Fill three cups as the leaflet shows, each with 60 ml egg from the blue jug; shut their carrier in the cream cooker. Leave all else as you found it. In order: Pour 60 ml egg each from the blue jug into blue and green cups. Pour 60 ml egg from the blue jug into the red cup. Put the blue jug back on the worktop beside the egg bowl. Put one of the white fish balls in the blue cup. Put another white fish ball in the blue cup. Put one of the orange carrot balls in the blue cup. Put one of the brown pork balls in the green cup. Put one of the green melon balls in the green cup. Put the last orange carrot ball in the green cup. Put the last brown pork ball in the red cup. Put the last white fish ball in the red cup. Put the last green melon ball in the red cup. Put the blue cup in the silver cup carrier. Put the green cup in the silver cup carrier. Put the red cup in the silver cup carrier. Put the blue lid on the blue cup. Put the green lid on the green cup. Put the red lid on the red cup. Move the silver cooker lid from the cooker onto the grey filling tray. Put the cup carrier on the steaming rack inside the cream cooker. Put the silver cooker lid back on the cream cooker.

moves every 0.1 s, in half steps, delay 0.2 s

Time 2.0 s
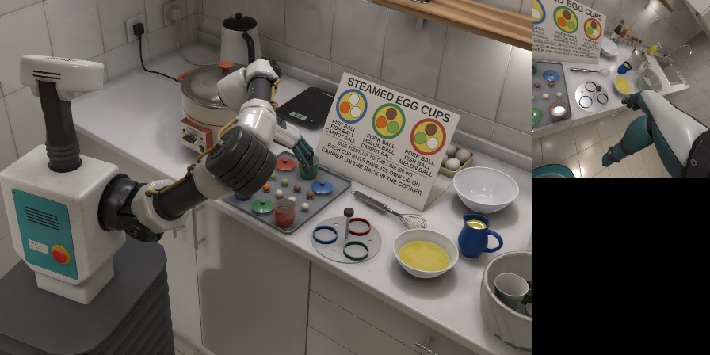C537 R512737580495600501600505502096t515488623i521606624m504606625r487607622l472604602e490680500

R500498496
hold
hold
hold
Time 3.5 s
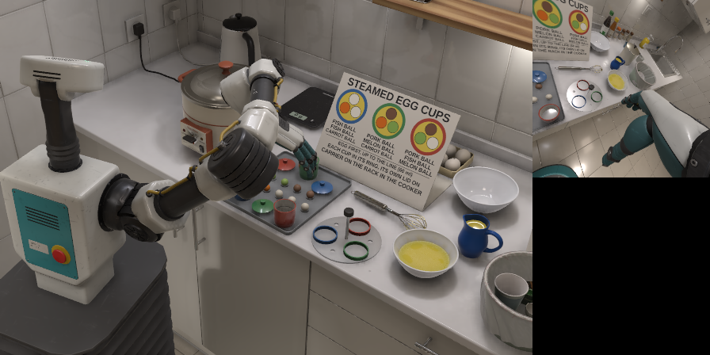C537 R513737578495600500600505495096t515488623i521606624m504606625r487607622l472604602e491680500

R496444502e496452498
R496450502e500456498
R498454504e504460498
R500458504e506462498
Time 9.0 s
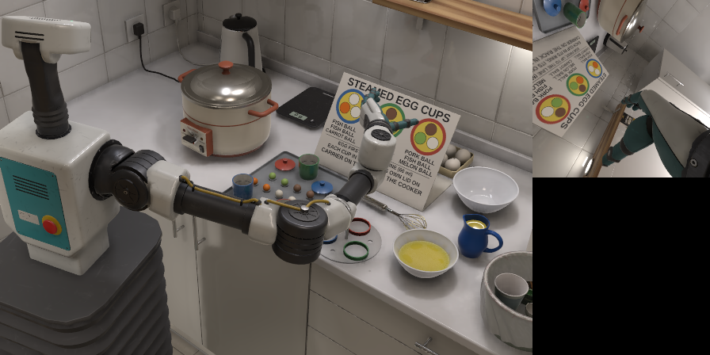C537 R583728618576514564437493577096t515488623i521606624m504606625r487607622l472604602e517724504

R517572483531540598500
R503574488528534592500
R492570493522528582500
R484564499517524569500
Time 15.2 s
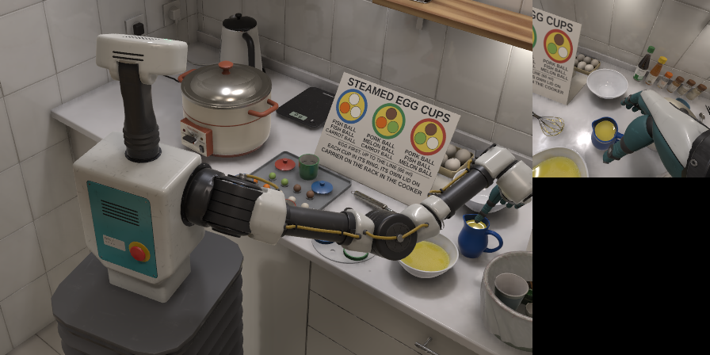C537 R639773585472593525567500574096t515492624i521602625m504602625r488603622l472599605e563741524

hold
R492516501
R489538507500498500500
R487556513
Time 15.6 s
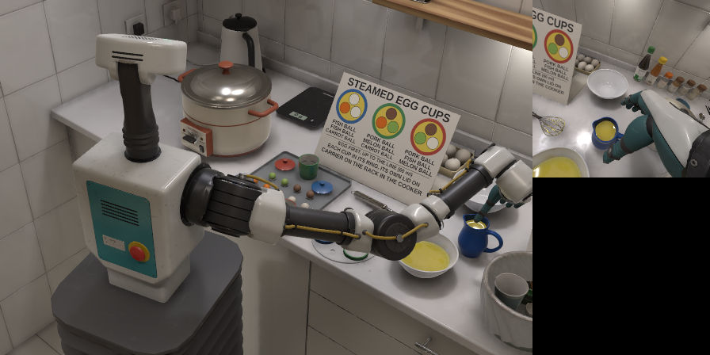C537 R639773585472593525567500574096t515492624i521602625m504602625r488603622l472599605e563741524

R487560513500498500500
R485560511500498500500
R485552509
R485544507
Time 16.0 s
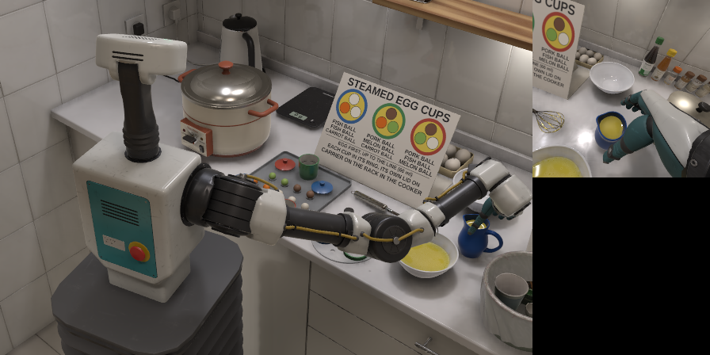C537 R637786587472593525566500575096t515492624i521602625m504602625r488603622l472599605e561745526

R486540505
R486536505
R488530505
R492516503
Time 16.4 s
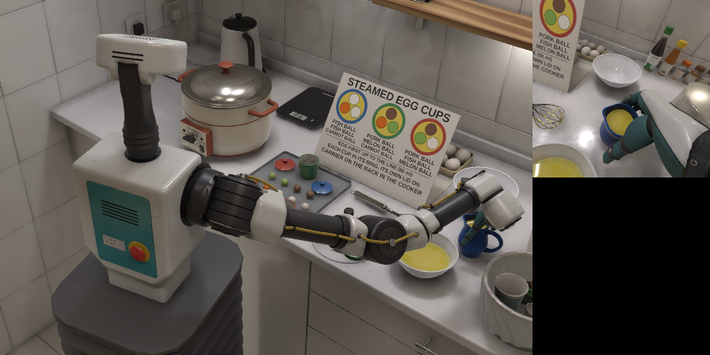C537 R635797589471593525566500575096t515492624i521602625m504602625r488603622l472599605e559748528

hold
hold
Ri500495500m500495500r500495500l500495502
hold
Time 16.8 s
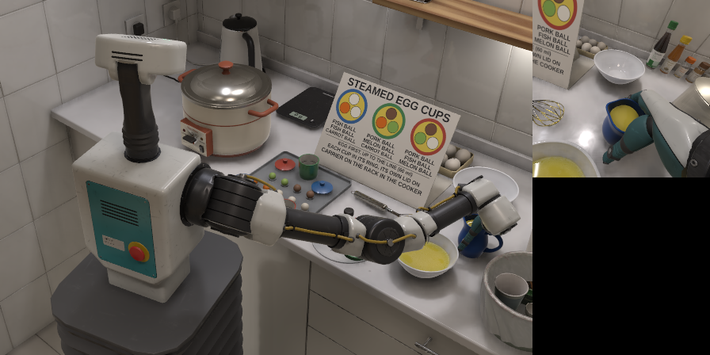C537 R634800590472593525566500575096t515491624i521602625m504602625r488603622l472599605e559749529

Ri500496500m500495500r500495500l500495502
Ri500496500m500495500r500495500l499494501
Ri500496500m500495500r500495500l499495501
Ri500496500m500495500r500495500l499498500
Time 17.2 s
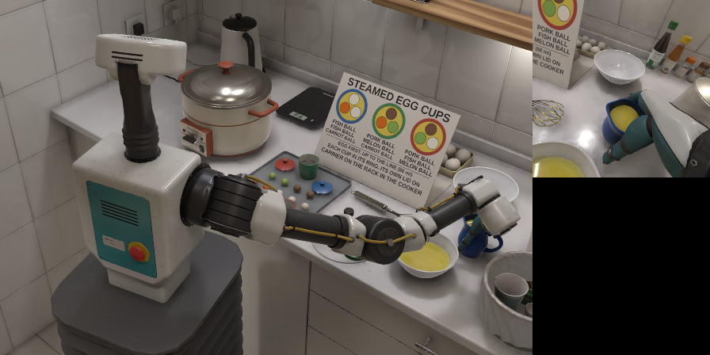C537 R634800590472593525566500575091t515491624i521596626m504597625r488597622l473590609e559749529

Ri500496500m500495500r500495500
Ri500496500m500495500r500495500l499503498
Ri500496500m500495500r500495500l499503498
Ri500496500m500499500r500495500l499505498
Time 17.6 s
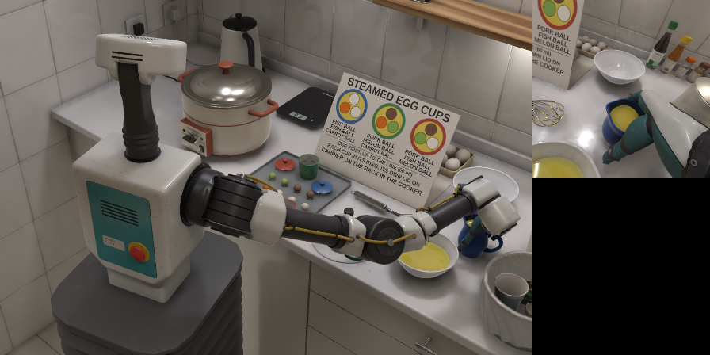C537 R634800590471593525566500575085t515491624i521591626m504590625r488590622l473583611e559749529

Ri500496500r500495500l499508498
Ri500496500r500495500
Ri500496500r500495500
Rt500509502i500497500m500498500r500499500
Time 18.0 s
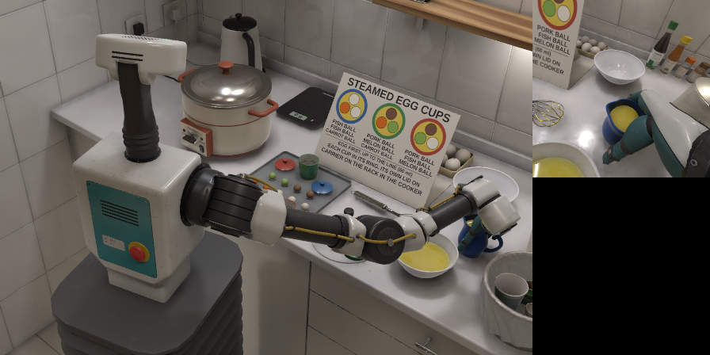C537 R634800590472593525566500575082t515491624i521586626m504589625r488584622l472587610e559749529

Rt500527503i500489499m500493499r500497500l500499500
Rt501542502i500481498m500489499r500495499
Rt502537499i499477497m500487498r500492499l500498501
Rt501533496i499476496m500485498l500497501
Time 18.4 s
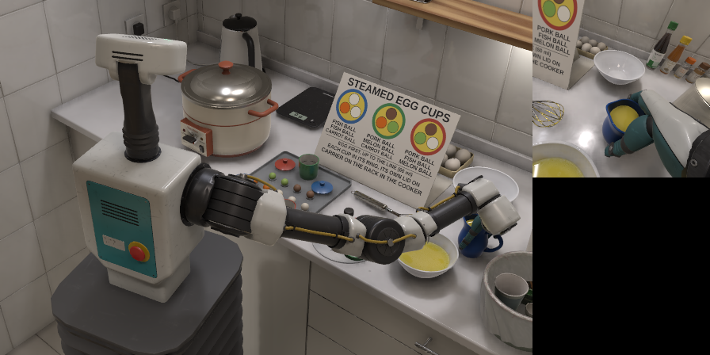C537 R634800590472593525566500575066t515505626i521584625m504588625r487583622l472589609e559749529

Rt501533496i499475496r501492499
Rl501500500
Rt500533496r501492499l501500500
R492494495
R492484495l500501500
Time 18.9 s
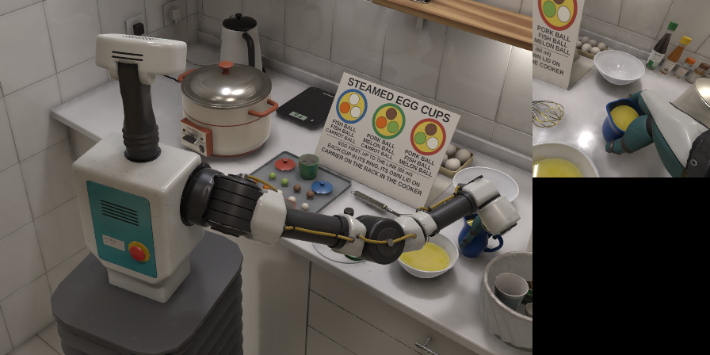C537 R634800590472593525566499575064t516506626i521583625m504586625r487582621l472587610e559749529

R494470498498500500500
R494452498
R494444498
R494448496
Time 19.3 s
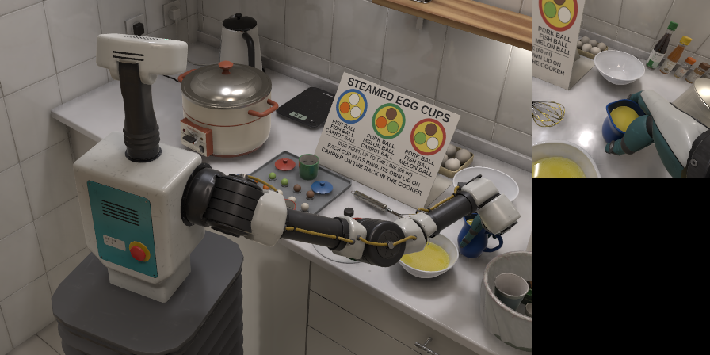C537 R634798590472593524566500575064t515505626i521582626m504585626r487580621l473588610e559750528

R494460498
hold
R496488498
R496492498498498500500
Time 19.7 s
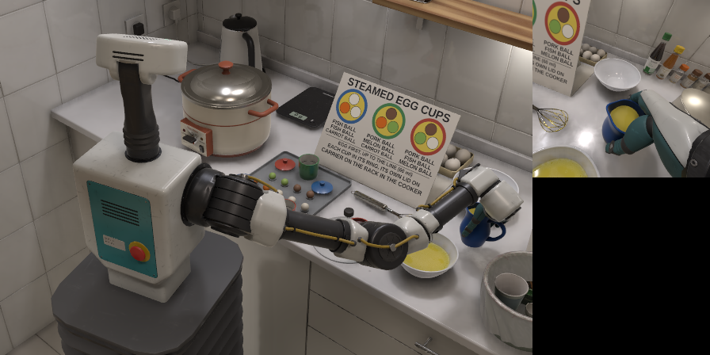C537 R634790590472593524566500575064t515505626i521582626m504585626r487580621l473588610e559749525

Rt499534497r501492499
R494492500500500500500
hold
hold
